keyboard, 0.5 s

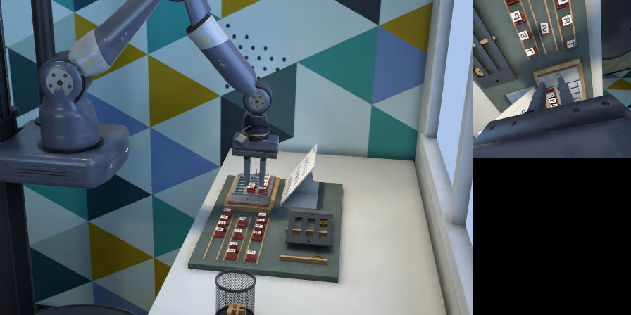R 57 687 1637, -1 100 2, -99 -1 15, 25. Base. Camera 785, 1 36 93, 100 -2 0

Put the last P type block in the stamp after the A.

> d9 f15 s120 k1 e1
